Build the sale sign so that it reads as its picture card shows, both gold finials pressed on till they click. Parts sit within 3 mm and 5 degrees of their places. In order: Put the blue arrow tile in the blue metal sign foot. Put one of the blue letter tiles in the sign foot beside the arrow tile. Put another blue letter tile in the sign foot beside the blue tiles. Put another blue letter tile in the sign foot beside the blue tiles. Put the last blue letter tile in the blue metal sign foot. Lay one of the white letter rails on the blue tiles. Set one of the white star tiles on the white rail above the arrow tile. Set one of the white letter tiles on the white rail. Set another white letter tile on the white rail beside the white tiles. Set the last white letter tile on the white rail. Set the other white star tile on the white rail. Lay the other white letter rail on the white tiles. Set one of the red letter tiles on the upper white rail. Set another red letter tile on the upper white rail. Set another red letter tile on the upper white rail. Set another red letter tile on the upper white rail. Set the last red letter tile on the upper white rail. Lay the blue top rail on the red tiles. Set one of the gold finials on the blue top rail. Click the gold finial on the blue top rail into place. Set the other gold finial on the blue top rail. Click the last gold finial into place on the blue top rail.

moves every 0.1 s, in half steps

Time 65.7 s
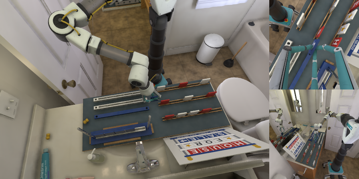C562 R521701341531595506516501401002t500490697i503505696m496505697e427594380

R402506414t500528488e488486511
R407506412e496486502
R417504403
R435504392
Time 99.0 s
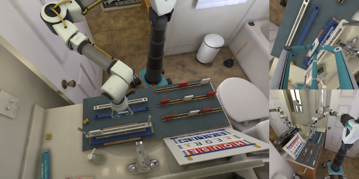C562 R476687312500600501515501401003t500490698i504506697m496506697e423588383

R405504414
R410504418
R424502432
R443500449
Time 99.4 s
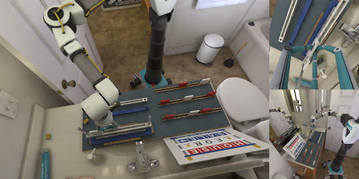C562 R462688298500600502515502401003t500490698i504506697m496506697e427589379

R468498473
hold
hold
hold
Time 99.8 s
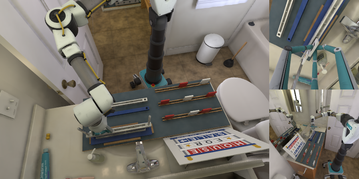C562 R456688293499600502515502401003t500490698i504506697m496506697e428590377

Rt500518493i484487491m516487491
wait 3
Rt500519493i483487491m517487491
R502496504
hold
hold
R500498506501502498500
R502500507503502500500t500518493i484487491m516487492
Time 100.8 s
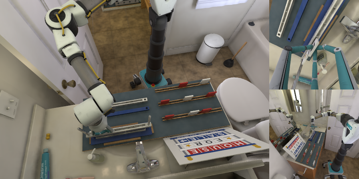C562 R456688293499600502515502401003t500490698i504506697m496506697e428590377

R502502507503502500500
R502502504
R502506504
R502510504
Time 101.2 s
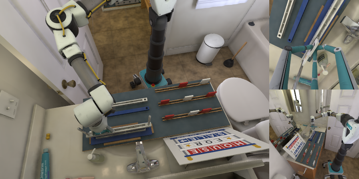C562 R456689294500600503514503401003t500490698i504506697m496506697e429590377

R502516504
R500520503
hold
hold
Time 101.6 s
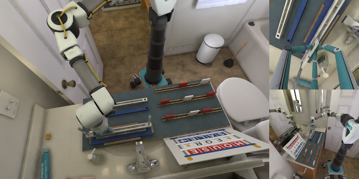C562 R456693294500600503514503401003t500490698i504506697m496506697e430591376

hold
hold
R502498504t500509497i492493496m508493496
Rt500500499i499500500m500500501
Rt500499500i501500500m499500500
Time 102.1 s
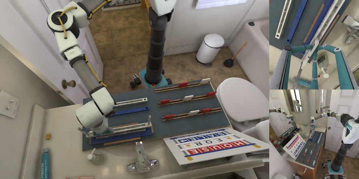C562 R456693294500600503514503401004t500489698i505506697m495506697e430591376

Rt500499500i501501500m499501500
Rt500499500i502501500m498501499
Rt500498500i502501500m498501500
Rt500493500i509503501m491503501
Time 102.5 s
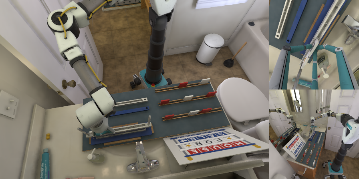C562 R456693294500600503514503401010t500486698i507508697m493508697e430591376

Rt500493501m491502502
Ri508502502m492502502
hold
R502484501
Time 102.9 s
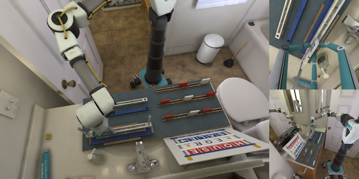C562 R456693294500600503514503401026t500480699i517510700m484510699e430591376

R501464498i501500500m499500500
R512442505
R528428516
R555434537e486478514
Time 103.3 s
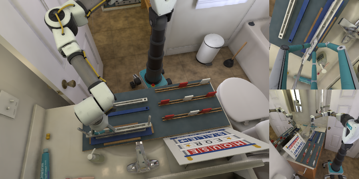C562 R459684294500600503514503401027t500480699i517510699m483510699e428589377

R583456557e488482511
R604478573
R614492579
R616496580498500499500
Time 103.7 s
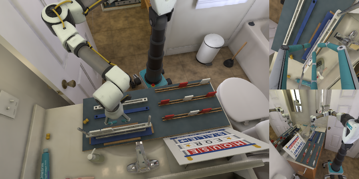C562 R476680306499600502514502401027t500480699i517510699m483510699e426587379

R616498580
R617506576
R619516567
R622532554e541514461
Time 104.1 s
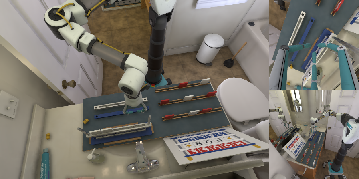C562 R497682319500600501514501401027t500480699i517510699m483510699e428589377

R621546540e554518452
R619556533500498500500
R620560529
R620556534
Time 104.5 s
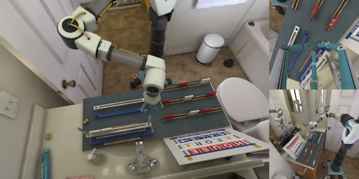C562 R518692324499600502515502401027t500480699i517510699m483510699e440593368

R622548539498500499500
R623540547
R623532553e581530464
R624528555e587528466
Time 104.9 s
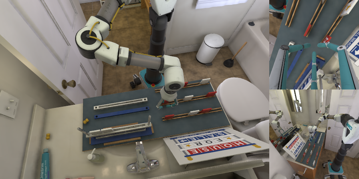C562 R540700332499600501515501401027t500480699i517510699m483510699e455600360

R625526557498500499500e588528470
R624526558e592536476
R622526557498500499500e596536480
R622526557e600534485
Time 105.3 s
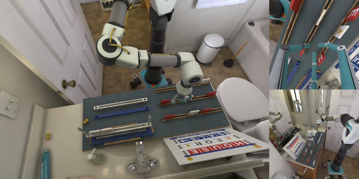C562 R562705342500600501515501401027t500480699i517510699m483510699e473606355

R622526557498498499500e606536490
R611522552e596530495
R590518543
R561510531498500499500
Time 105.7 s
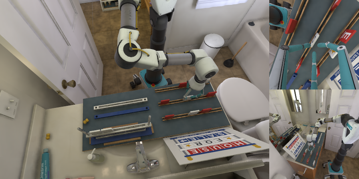C562 R580709350500600500516501401027t500480699i517510699m483510699e491611353

hold
R512500508
hold
hold
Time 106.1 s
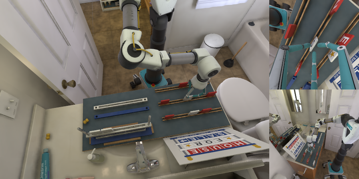C562 R583709351500600500516500401027t500480699i517510699m483510699e494612353

hold
hold
R499498502
hold
R499498502
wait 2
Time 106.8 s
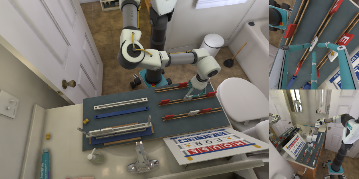C562 R582709351500600500516500401027t500480699i517510699m483510699e494612353

R500516503
R500534503
R500546503
R502544501
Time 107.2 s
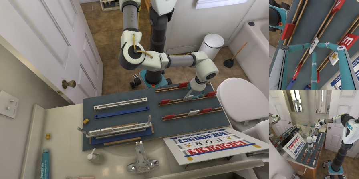C562 R582715351500600500516500401027t500480699i517510699m483510699e495615354

R502530501
hold
hold
Rt500502500i498498500m501499500
R500498503t500504500i496497500m503498500
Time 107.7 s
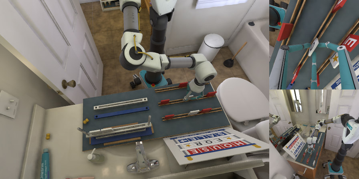C562 R582718351500600500516500401026t500481699i517510699m483510699e495617355

Rt500504500
Rt500504500i496498500m503498500
Rt500504500i496498500m503498500
Rt500504500m503498500
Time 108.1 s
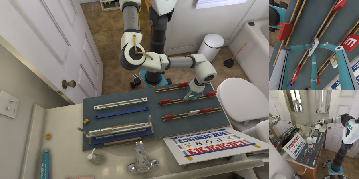C562 R582718351500600500516500401015t500486699i512507699m487507699e495617355

Rm503498500
Rt500513495i483490492m516491493
Rt500527488i466480482m532481483
Rt500531485i465478479m533479480
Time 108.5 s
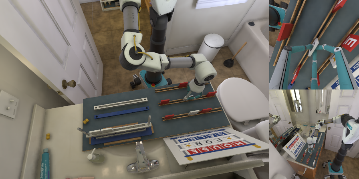C562 R582718351500600500516500401003t500490698i504505697m495505697e495617355

R500494503t500527488i475481485m524482486
R500474503t500524490i478481487m523482488
R497450500t500523491i479480488m521482489e491470489
R481424492t500522491i480481488m520482489
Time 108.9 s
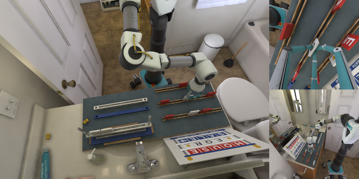C562 R582715350500600500515500401002t500490698i503505697m495505697e494615355

R456412484t500522491i482481489m519483489
R425424470500502500500t500520492i484482491m516484491
R402446461t500519493i486483492m514485492
R386466452t500519493i487483492m513485492e394464510
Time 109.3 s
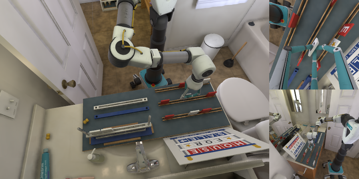C562 R571702346501600500515500401002t500489698i503504697m495504697e482607353

R383474450t500519493i488483492m512485493e395464515
R383476450t500518493i490484493m511487494e401468521
R381478451t500517494i491485494m509487495e404470526
R383478450500500503500i492485494m508488495
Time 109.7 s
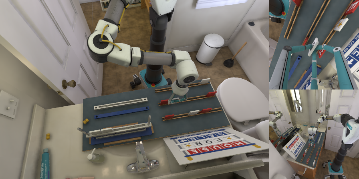C562 R550698336501600500515500401003t500489699i504504697m495504697e463601357

R383478450t500517494i493486495
R383476453t500516494i494486495m506489496
R380474456i495487496m505489496
R379468463t500515495i496487497m504490497
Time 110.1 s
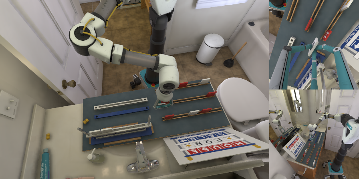C562 R529694327500600500515500401003t500488699i504503697m494503697e448597363

R378464470502500501500t500516494i496487496e422470549
R379462473m504489497e425468551
R379462473t500515494i497488496m503490497e428466554
R381470464i498488497
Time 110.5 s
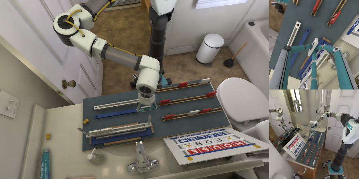C562 R507689321500600501515501401003t500488699i504503698m494503697e434591372

R384478451
R393490435t500520493i494486495m506488496
R400498423t500523491i492485494m508486494
R405504417t500521492i492484494
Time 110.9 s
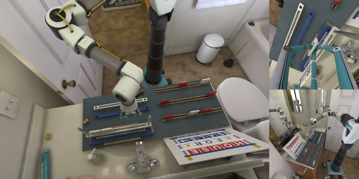C562 R489686312500600501515501401003t500488699i504503698m494503697e429589377

R410506418t500520492i493484494m507486495
R425506431
R442502448
R467500471499500502500
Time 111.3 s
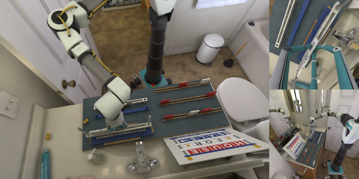C562 R472688297500600502515502401003t500487699i504503698m494503697e431590375

hold
hold
hold
hold
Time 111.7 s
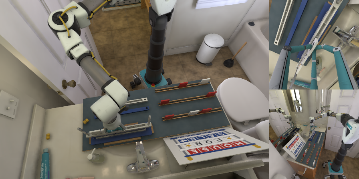C562 R471688295500600501515501401003t500487699i504503698m494503697e431591375

hold
hold
R502496504
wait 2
R503496503501500498500
R503500500
R503506500e509498492
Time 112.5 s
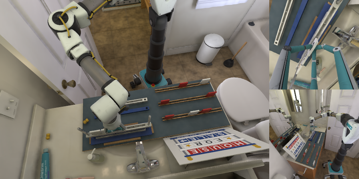C562 R471688295500600502515502401003t500487699i504503698m494503697e431591374

R502514501
R500520503t500521492i494485495
R502520504
R502514504
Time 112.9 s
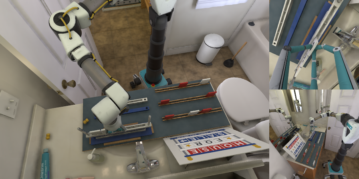C562 R471692295500600502515502401003t500487699i504503698m495503697e432591374

hold
Rm505487496
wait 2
Rt500511496i497493498m503493498
Rt500499500i500500501m501500500
Ri501500500m499500500
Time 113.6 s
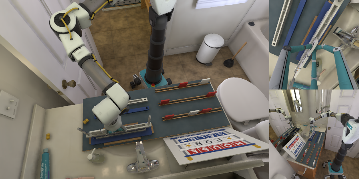C562 R471693295500600502515502401004t500486699i505503698m494503697e433591373

Rt500499500i502501500m498501500
Rt500499500m498501500
Rt500498500i503501500m497501500
Rt500493500i510505501m492504501
Ri510505501m492505501
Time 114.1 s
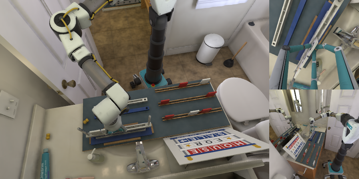C562 R471693295500600502515502401014t500482699i509506698m490506698e433591373

Rt500497500i508504501m493504501
Rt500501500
R500486503m498501501
R500466503
